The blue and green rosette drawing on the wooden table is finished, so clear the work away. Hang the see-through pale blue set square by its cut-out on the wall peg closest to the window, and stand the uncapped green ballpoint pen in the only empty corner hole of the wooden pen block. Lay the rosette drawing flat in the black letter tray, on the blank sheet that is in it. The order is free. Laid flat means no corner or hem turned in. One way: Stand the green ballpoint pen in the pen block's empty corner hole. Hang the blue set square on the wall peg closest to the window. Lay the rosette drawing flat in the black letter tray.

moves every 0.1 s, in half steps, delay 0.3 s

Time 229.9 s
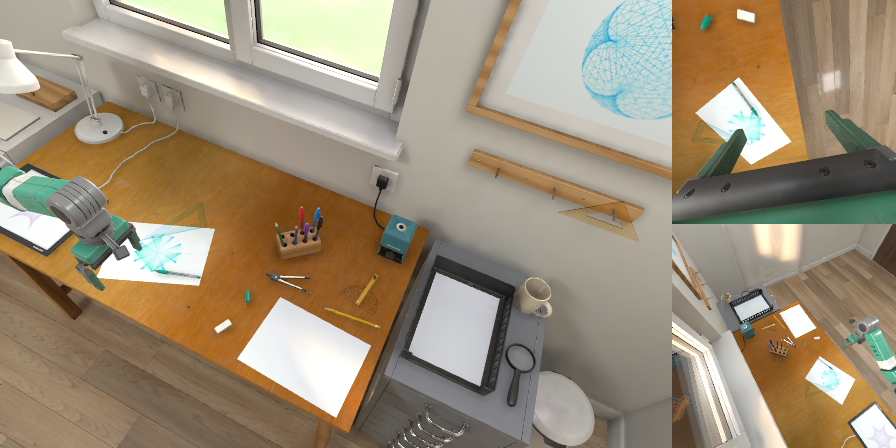C552 R391711376500600500459500409110e318679413

hold
R494504502504508499500
R488510508509520498500
R481518514515536495500
R474524519520552493500
R469528522525560489500
R467530523526564488500
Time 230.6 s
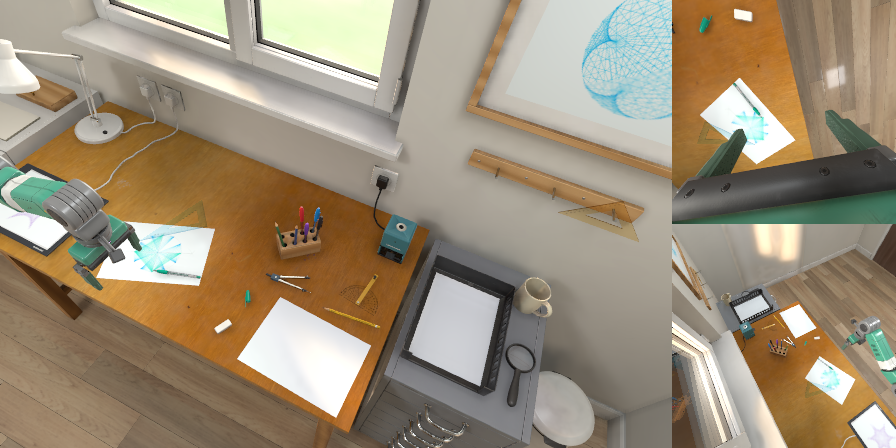C552 R389712377502600505448505415110e316680413

R466530524528564489500
R467528523526566491500
R467528523526566491500
R466530524526566491496
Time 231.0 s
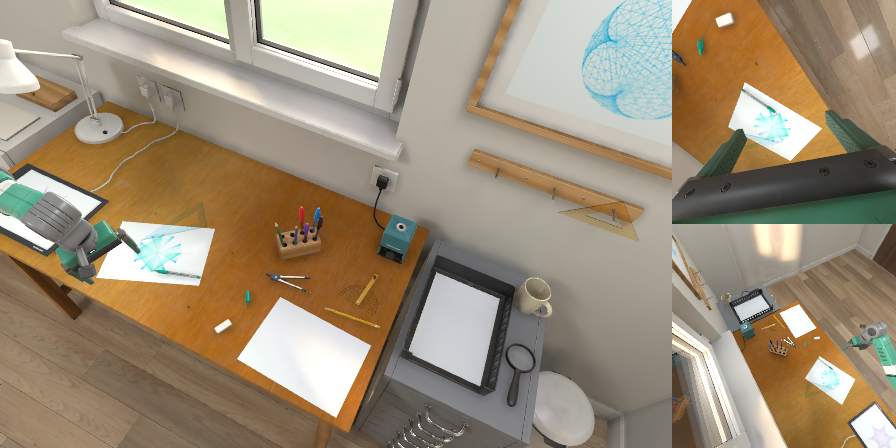C552 R384717381512598517422520441110e308683415

R464530529529566491500
R461530534529566491493
R459528538526566491500
R453530543525566492494
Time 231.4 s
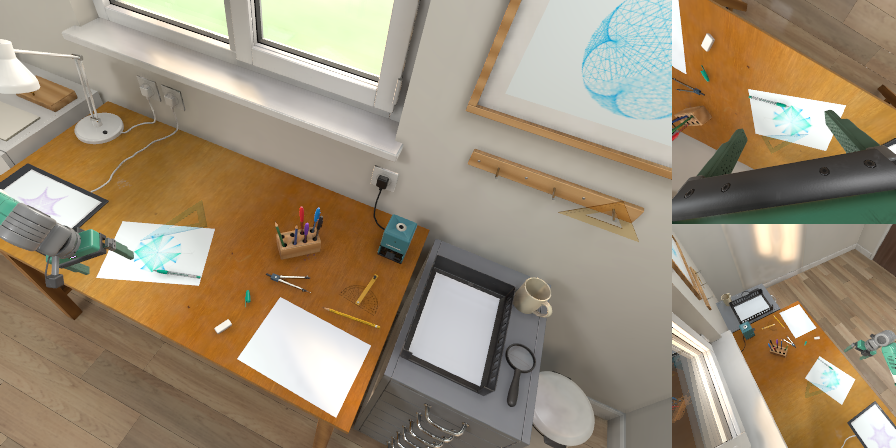C552 R378723385528593525407532484106e294688418

R450530549526566493500
R446530554529566494492
R446528560529566494500
R441530567527566495490
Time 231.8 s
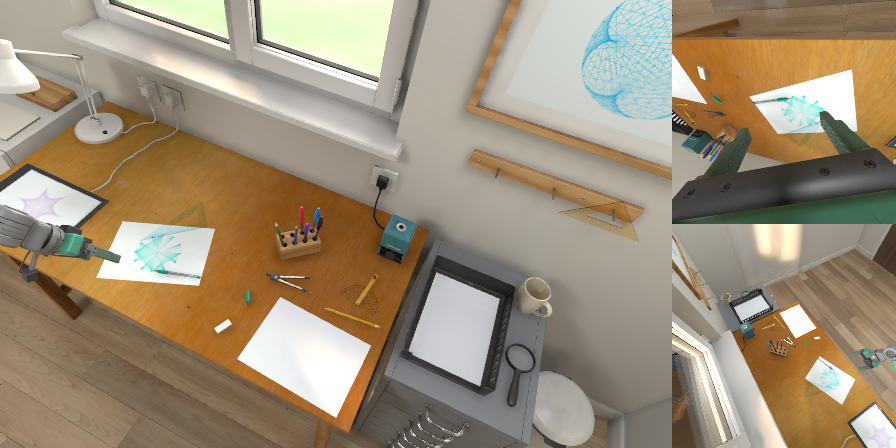C552 R368729394546586524414536537096e264690419

R437532570526568496500
R433532576526566496490
R432530577527566495500
R432530580529566496491
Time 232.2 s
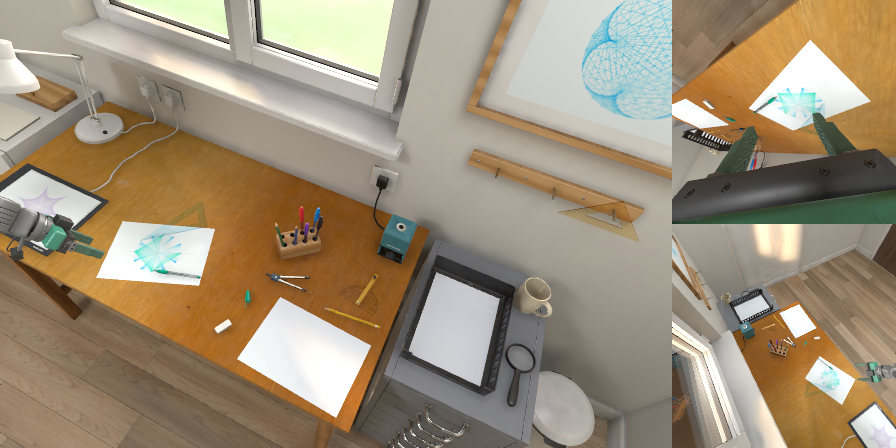C552 R358734405556581517437529572078e247686423

R432530580527564498500e442438613
R435530577524562498495e460432625
R443526565521554497500
R455520552517542498500
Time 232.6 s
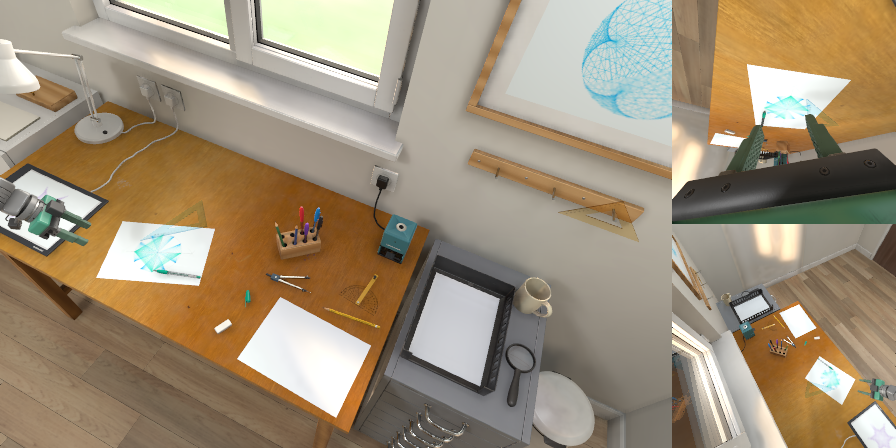C552 R345740420563578504476514596059e229676438

R472512529510526499500e506464571
Re506482537
R497502503
hold
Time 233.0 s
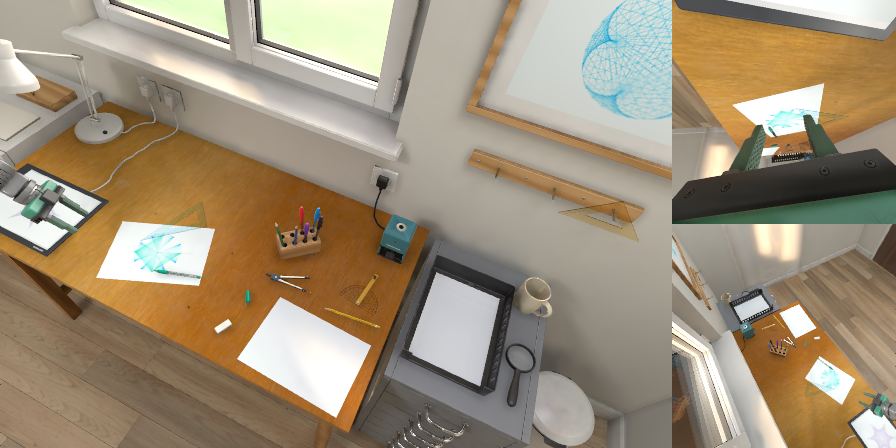C552 R335745432564577493509501600054e223664460

hold
B501500500
B508500500
B520500500
B534500500
